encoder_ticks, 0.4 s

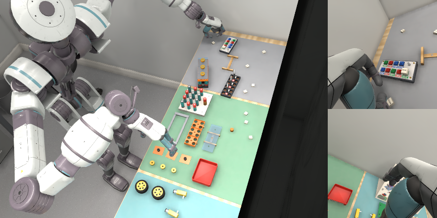R joints 101 48 -66 126 -120 97 -110, 628 -121 409, 0 0 -100, 100 0 0, 119, tips 21 -14 152, 30 130 154, 6 130 155. L joints 90 108 -108 104 41 -33 76, 380 804 65, 1 -1 -100, -71 -71 0, 6, tips 24 -39 133, 26 -77 136, 9 -54 93. Torso joints 513. Base. Camera 1128 -562 1558, -40 42 -82, 83 54 -14
3195,2592,1298,3479,686,3154,792,119,21,-14,152,30,130,154,6,130,155,3073,3281,815,3231,2515,1678,2908,6,24,-39,133,26,-77,136,9,-54,93,513,0,0,2048

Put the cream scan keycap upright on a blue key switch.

3195,2592,1298,3479,686,3154,792,119,21,-14,152,30,130,154,6,130,155,3104,3269,752,3241,2437,1563,3130,7,24,-39,134,27,-78,135,9,-54,93,513,0,0,2048
